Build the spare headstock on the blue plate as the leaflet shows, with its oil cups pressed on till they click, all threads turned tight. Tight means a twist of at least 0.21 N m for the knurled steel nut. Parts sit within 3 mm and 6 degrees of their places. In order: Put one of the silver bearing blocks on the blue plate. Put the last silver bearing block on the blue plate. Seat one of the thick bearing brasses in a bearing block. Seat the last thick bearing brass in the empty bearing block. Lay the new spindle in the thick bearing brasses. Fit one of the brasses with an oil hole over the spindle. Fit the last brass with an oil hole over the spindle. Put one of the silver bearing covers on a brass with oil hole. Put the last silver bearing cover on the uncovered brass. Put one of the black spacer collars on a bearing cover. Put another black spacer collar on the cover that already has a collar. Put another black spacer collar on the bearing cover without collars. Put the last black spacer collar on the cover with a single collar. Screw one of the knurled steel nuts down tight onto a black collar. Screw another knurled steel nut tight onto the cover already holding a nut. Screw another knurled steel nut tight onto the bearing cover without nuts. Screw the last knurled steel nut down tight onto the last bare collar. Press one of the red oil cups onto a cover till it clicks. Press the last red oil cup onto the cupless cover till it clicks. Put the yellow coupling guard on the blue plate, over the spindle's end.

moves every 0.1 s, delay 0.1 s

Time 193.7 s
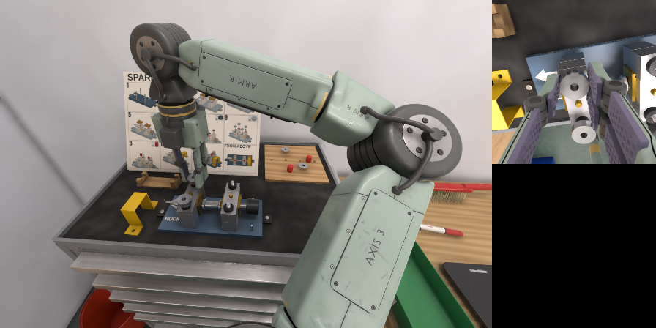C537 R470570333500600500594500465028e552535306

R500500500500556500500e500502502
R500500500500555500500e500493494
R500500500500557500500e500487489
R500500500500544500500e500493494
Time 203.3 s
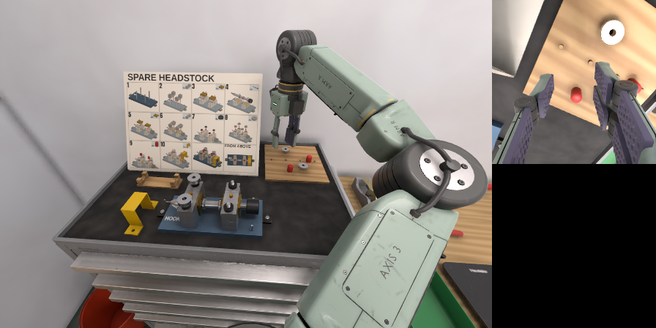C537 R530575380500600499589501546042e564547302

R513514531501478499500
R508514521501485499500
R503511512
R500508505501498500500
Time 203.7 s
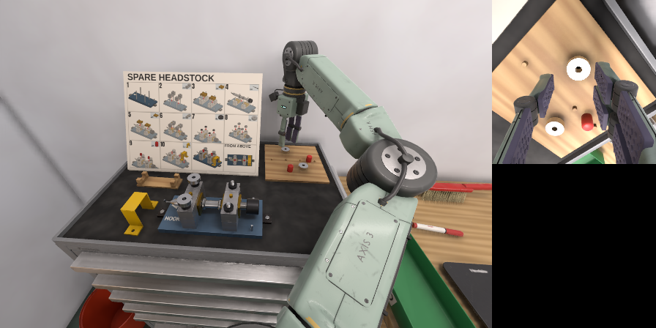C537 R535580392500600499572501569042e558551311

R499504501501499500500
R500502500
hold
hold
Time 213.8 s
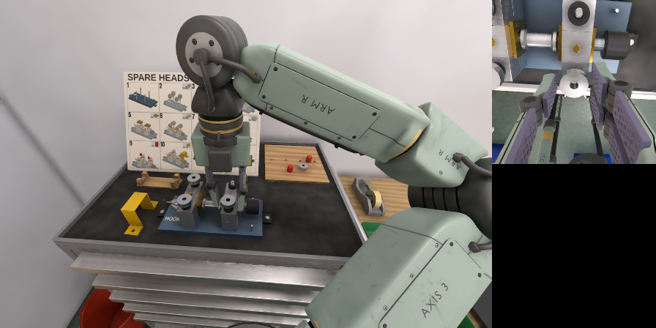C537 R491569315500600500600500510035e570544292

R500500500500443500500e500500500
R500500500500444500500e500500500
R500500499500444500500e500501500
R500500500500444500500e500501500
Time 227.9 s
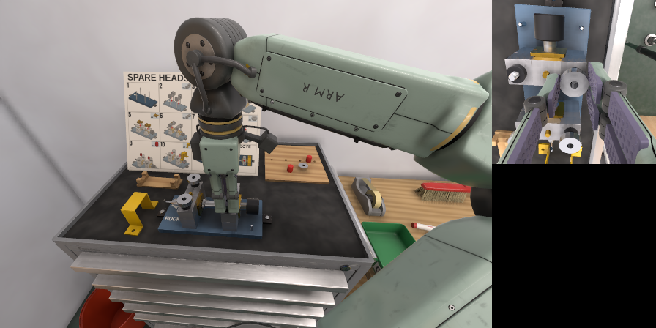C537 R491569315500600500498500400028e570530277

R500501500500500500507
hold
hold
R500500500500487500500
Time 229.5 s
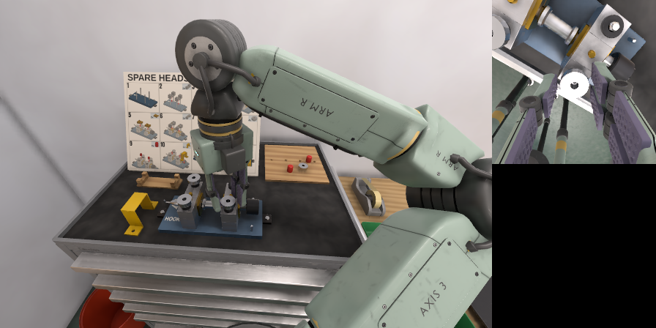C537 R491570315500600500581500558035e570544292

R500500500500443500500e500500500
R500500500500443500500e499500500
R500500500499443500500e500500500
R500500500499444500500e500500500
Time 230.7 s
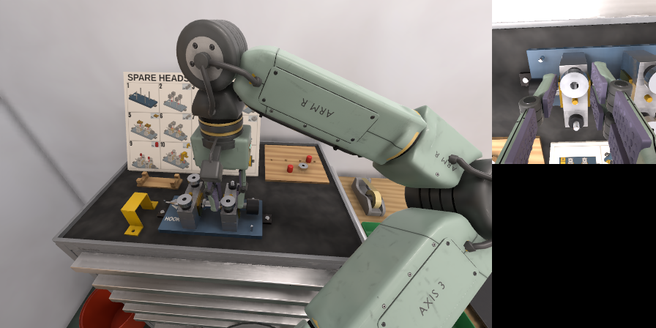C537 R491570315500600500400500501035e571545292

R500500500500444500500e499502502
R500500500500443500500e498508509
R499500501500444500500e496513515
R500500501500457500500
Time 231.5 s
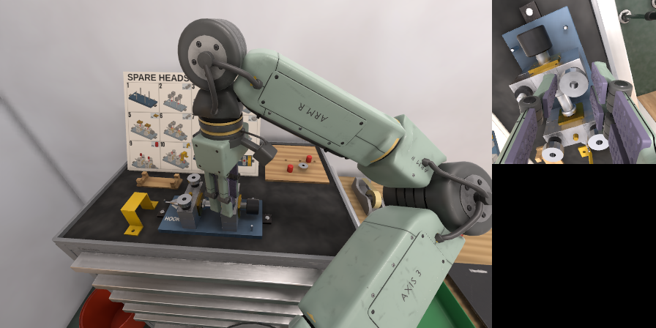C537 R491569315500600500457500410035e569551299

hold
hold
hold
hold
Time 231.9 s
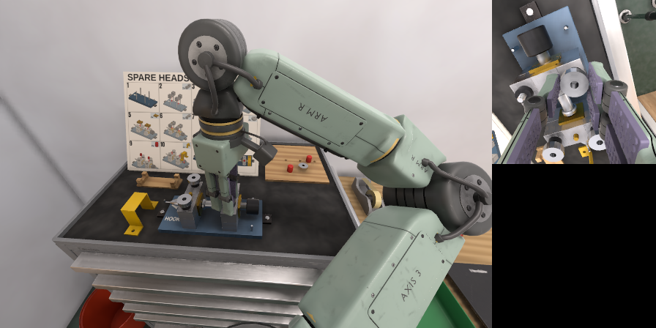C537 R491569315500600500457500410028e569551299

hold
R500500499500513500500e503489489
R500500499500535500500
R500500499500550500500e505467465
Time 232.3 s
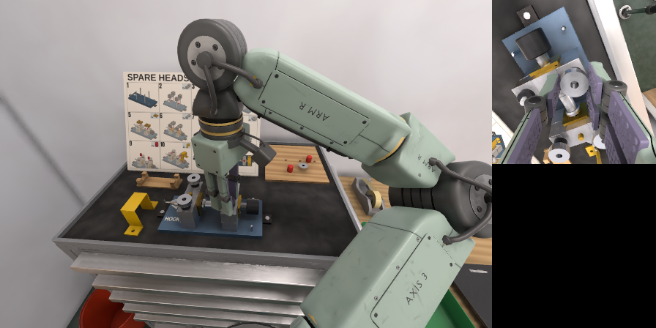C537 R491569315500600500444500417028e569550297

R500500499500555500500
R500500499500557500500
R500500499500557500500e498481481
R500500499500558500500e499494495
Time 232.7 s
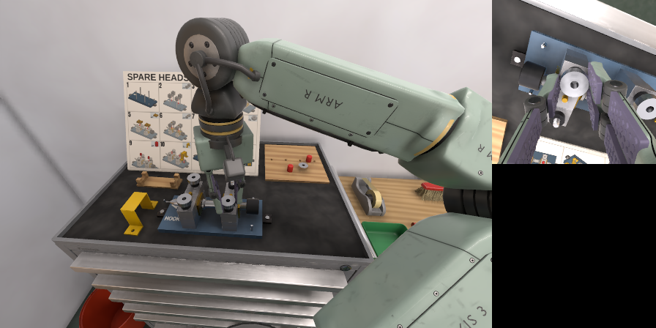C537 R491569315500600501401500483028e571536282

R499500499499557500500e499498500
R499500499499557500500e499499500
R499500499500557500500e500500500
R499500499500556500500e500500500
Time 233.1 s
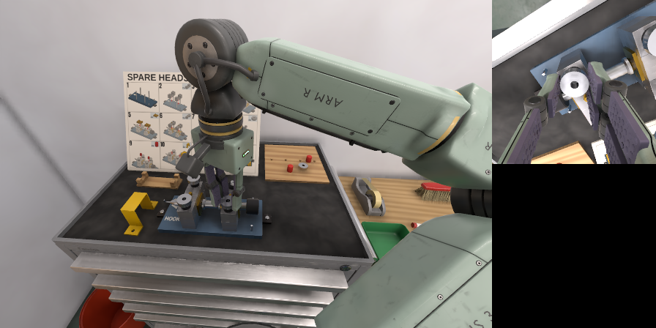C537 R491569315500600500422500562028e571534281

R499500500500556500500e500499500
R499500500500557501500e500499499
R499500500500556501500e500500499
R499500500500556500500e500500500
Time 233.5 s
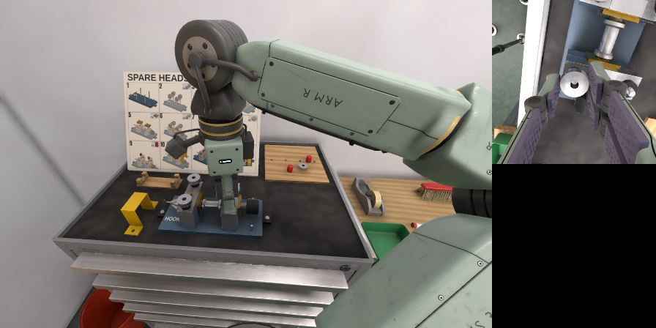C537 R491570315500600500494500600028e570534281

R499500500500556500500e500500500
R499500500500556500500e501504504
R499500500501556500500e501504505
R499500500501556500500e501502502
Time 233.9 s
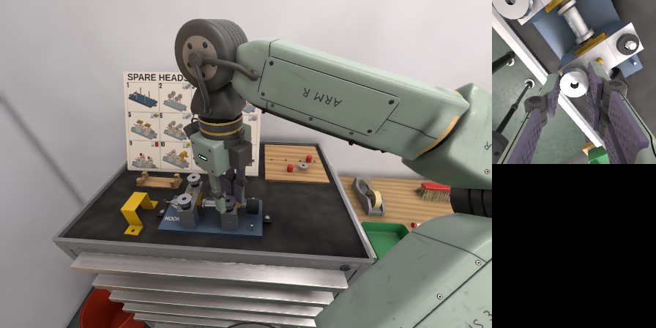C537 R491569315500600500569500572028e570534281

R499500500500557500500e500500500
R500500500500556500500e500499499
R500500500500556500500e500499499
R500500500500556500500e500500500
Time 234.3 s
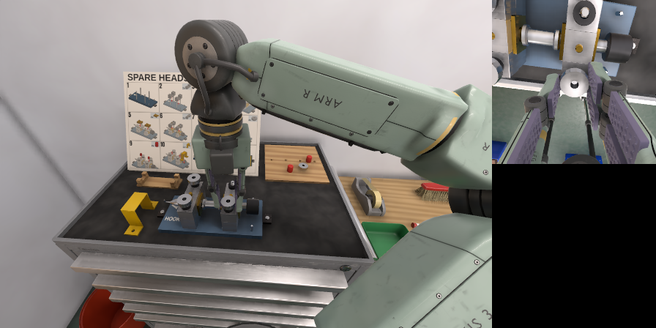C537 R491570315500600500600500497028e571535281

R500500500500557500500e500500500
R500500500500556500500e500500500
R500500500500557500500e500499499
R500500500500557500500e498491490
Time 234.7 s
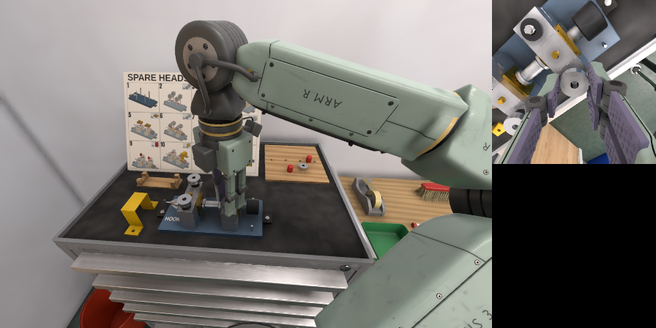C537 R491570315500600500565500424028e571534281

R500500500500557500500e498488486
R500500500500545500500e497489487
R500500500500523500500
hold
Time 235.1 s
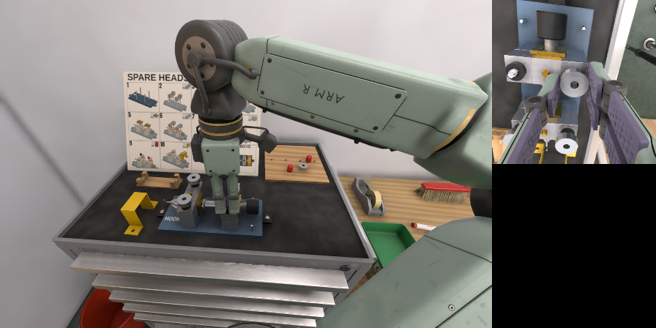C537 R491570315500600500500500400028e570530277

hold
R500500500500499500510
R500500500500499500507
R500500500500500500500
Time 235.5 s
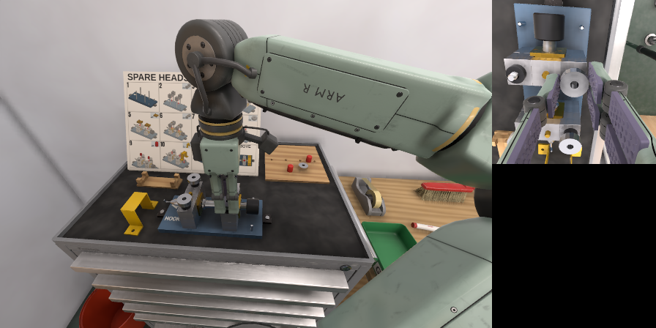C537 R491570315500600500499500400031e570530276

hold
R500500500500497500500
R500500500500478500500
R500500500500459500500
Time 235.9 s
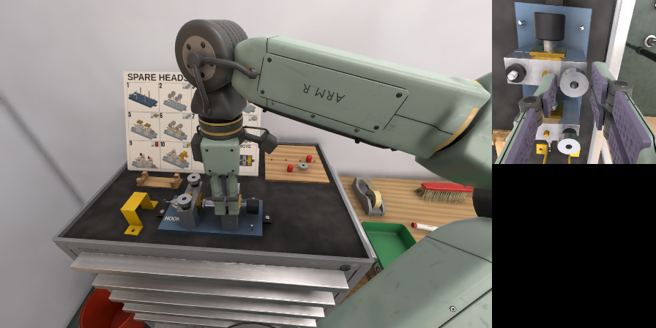C537 R491569315500600500504500400035e570530276

R500500500500449500500e503533537
R500500500500447500500
R500501500500449500500e498521523
R500501500500447499500e498506508
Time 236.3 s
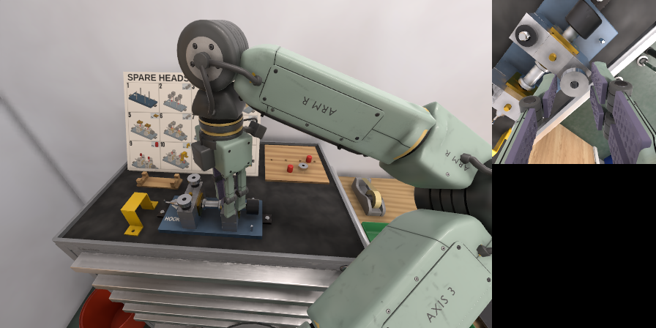C537 R491570315499600500570500429035e571543290

R500500499500447499500e499499500
R500500499500448500500e500498498
R500500500500447500500e500501501
R500500500500447500500e500501502
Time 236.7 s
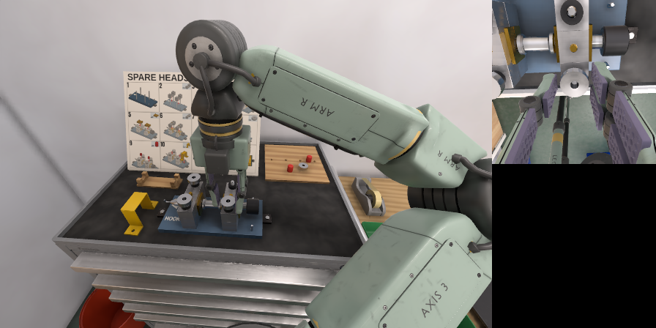C537 R491570315500600500600500500035e571544292

R500500500500448500500e500500500
R500500500500447500500e501498497
R500500500500447500500e500498497
R500500500500448500500e500502502
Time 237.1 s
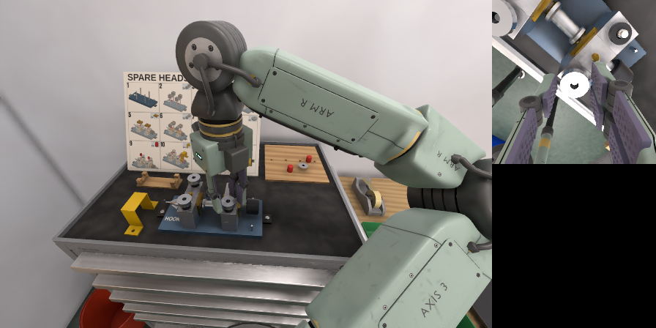C537 R491570315500600500572500570035e571544292

R500500500500447500500e500503503
R500500500500447500500e500501501
R500500500500447500500e500498498
R500500500500448500500e500497497
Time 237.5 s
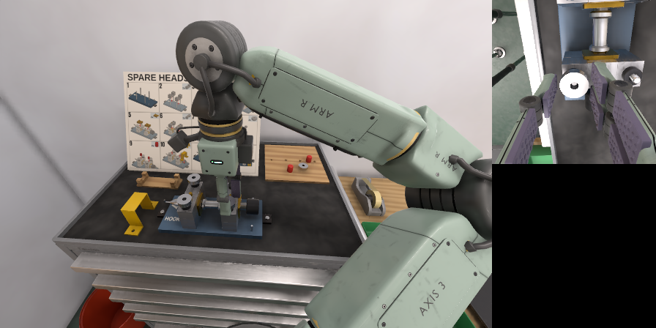C537 R491570315500600500502500600035e571545292

R500500500500447500500e501498497
R500500500500447500500e500501501
R500500500500447500500e499502503
R500500500500450500500e500499499
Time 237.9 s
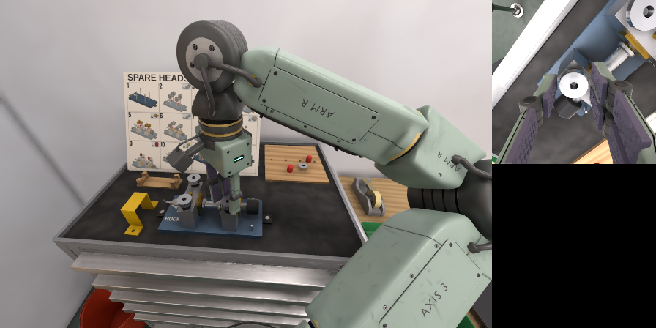C537 R491570315500600500431500572035e571545292

R500500500500470500500e500497497
R501500500500489499500
hold
R500500500500500500483
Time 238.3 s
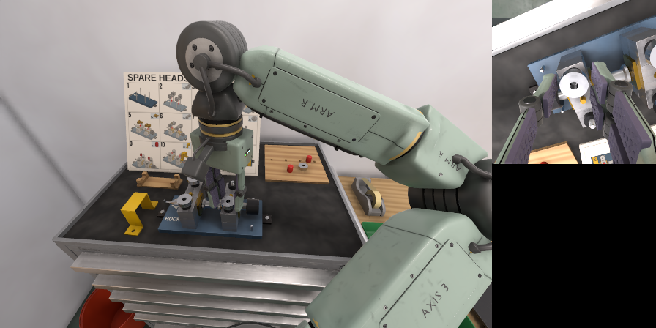C537 R491570315500600500409500542035e571544291

hold
hold
hold
hold
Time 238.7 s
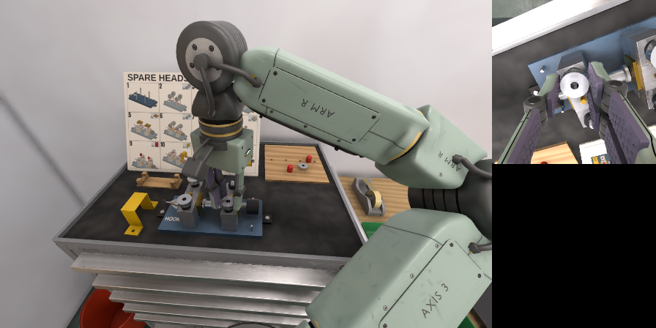C537 R491570315500600500409500542028e571544291

hold
R500500500500504500500
R499500500500522500500
R499500500500541500500e501472470
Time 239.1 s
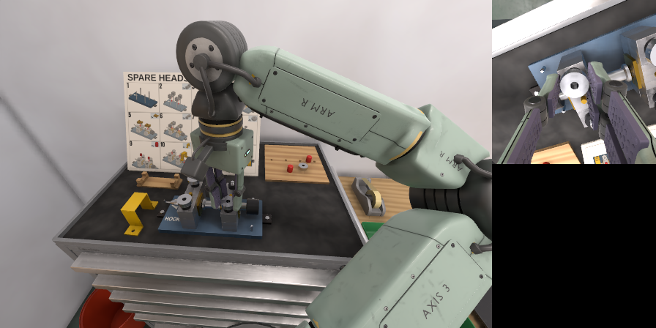C537 R491570315500600500412500548028e571544291

R499500500500549500500e499470467
R500500500500551500500e499484482
R500500500500552500500e500497496
R500500500500553500500e500501502
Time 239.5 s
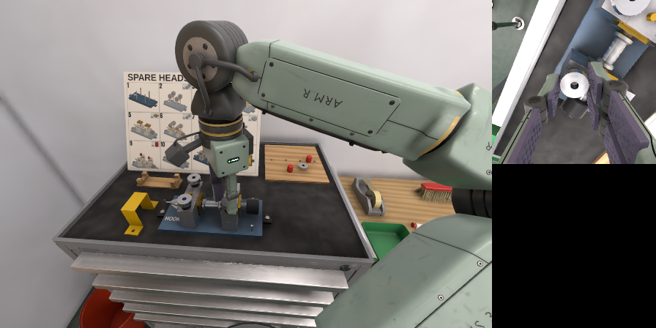C537 R491570315500600500466500594028e571534281

R500500500500553500500e500502503
R500500500500552500500e500502503
R500500500500553500500e500499499
R500500500500552500500e499498497
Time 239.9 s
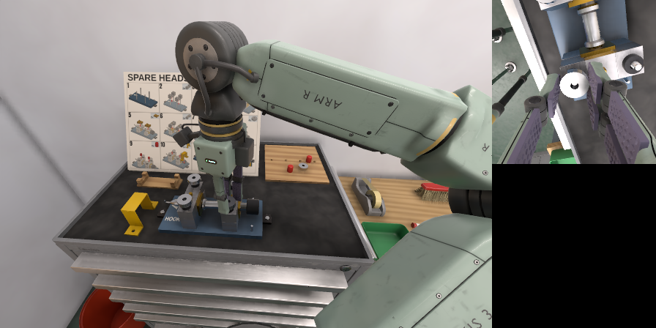C537 R491570315500600500541500591028e571535281

R500500500500553500500e499499499
R500500500500553500500e500501502
R500500500500553500500e500502503
R500500500500552500500e500502502
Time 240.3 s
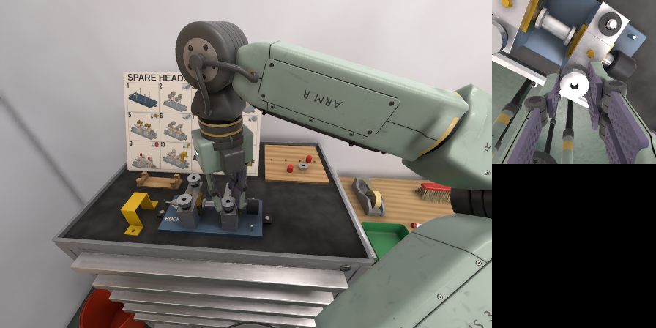C537 R491570315500600500593500536028e571534281

R500500500500552500500e499498498
R500500500500553500500e499498498
R500500500500553500500e500501501
R500500500500553500500e500501502
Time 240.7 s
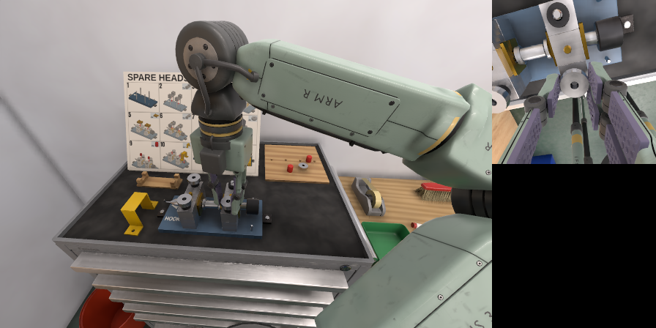C537 R491570315500600500592500462028e571534281

R500500500500554500500e500501502
R499500500500552500500e499494494
R500500500500542500500e498491490
R500500500500532500500e499496496
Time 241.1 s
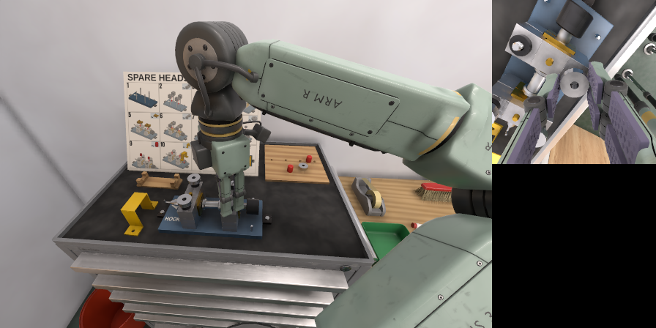C537 R491570315500600500541500409029e571534281

R500500500500521500500
R500500500500513500500e499497497
R500500500500507500500
hold
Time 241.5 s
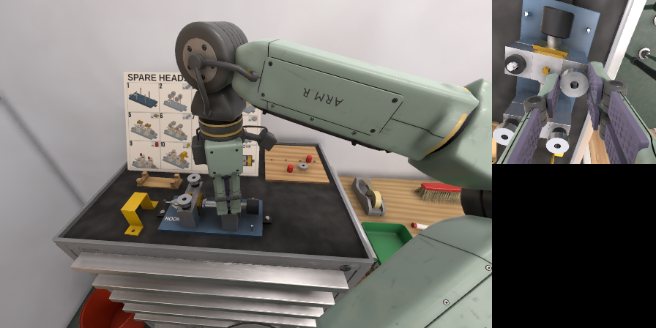C537 R491570315500600500516500401028e570532279

hold
R500500500500503500500
R500500500500506500500
hold
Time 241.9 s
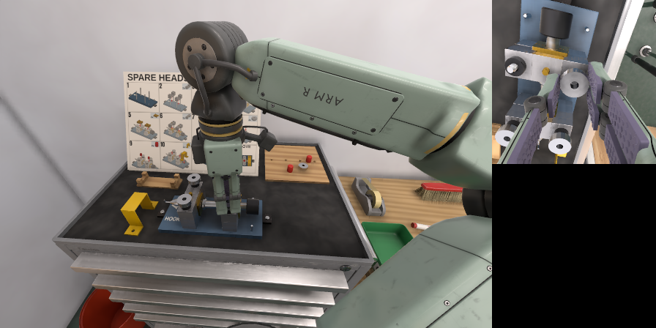C537 R491570315500600500512500401028e570532278

hold
R500500500500501500510
R500500500500501500507
hold
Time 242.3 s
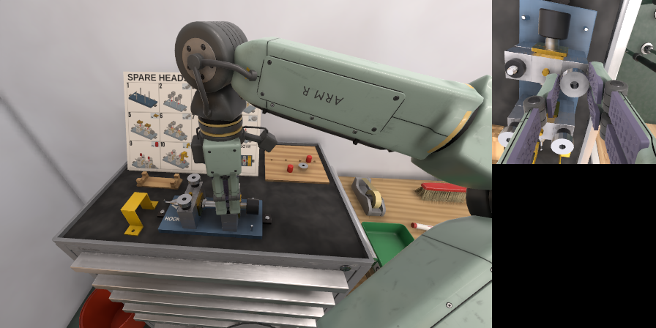C537 R491570315500600500510500400032e570531277

hold
R500499500
R501493500500499500500
R502487502500497500500
R507484508500489500500
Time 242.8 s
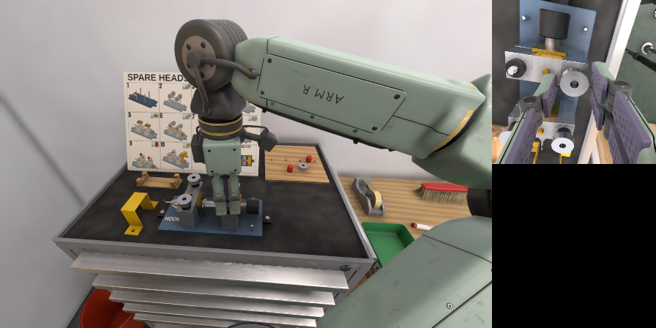C537 R491569315500600500510500400035e570531277

R514485514500480500503
R519492519500473500500
R521500520500469500500e507530523
R521505521500467499500e507526516
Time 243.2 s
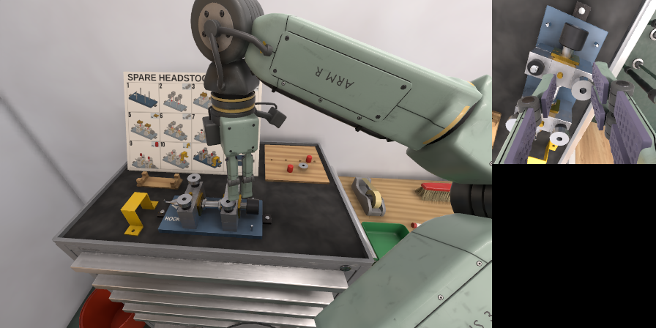C537 R496563320500600500535500406038e571536282

R522507522500467499500e506511501
R522507522500468499500e506504493
R522506522501468500500e505503493
R522507522501467500500e505503494
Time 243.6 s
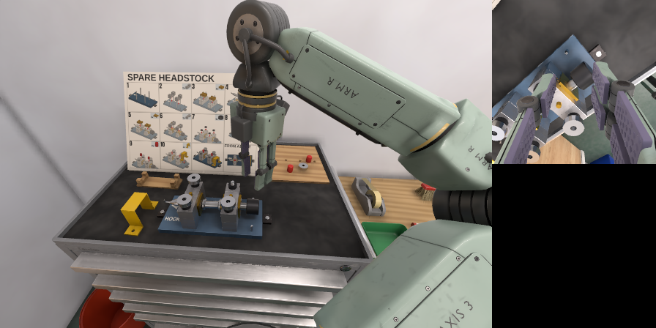C537 R506565330500600499575500434038e574543285

R523508522500467500500e504504496
R522508522500467500500e503502496
R521508522501468500500e502500495
R522507522501467499500e502499496
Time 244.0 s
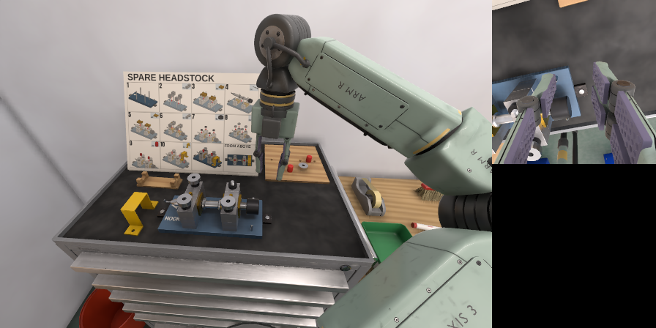C537 R515568339499600499597500476038e575544283

R523507521501467499500e501499497
R523507522501467500500e502505502
R522508522501467500500e501506504
R521508522500467500500e500504504
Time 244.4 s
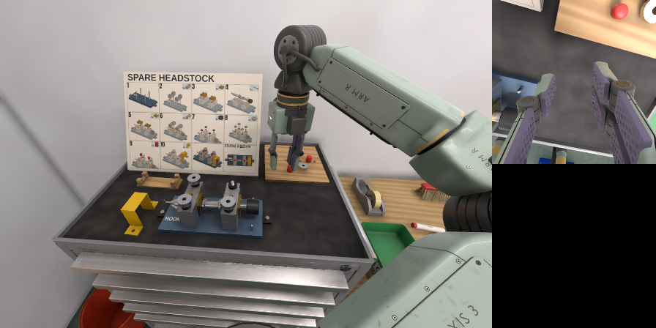C537 R525572349500600500597500524038e576545283

R522507522500467499500e498500503
R522507522501467500500e498500503
R522507522501467500500e499506507
R522508522501467499500e498504508
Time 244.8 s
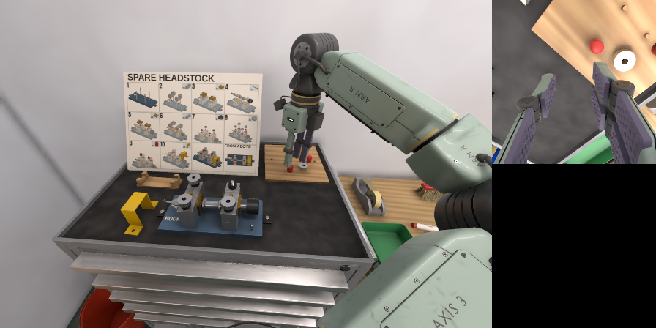C537 R534575358500600499574501567038e576546285

R521508521500469499500e497500506
R518510517500473500500e498503506
R513511513501479500500e501508505
R507510508501488500500
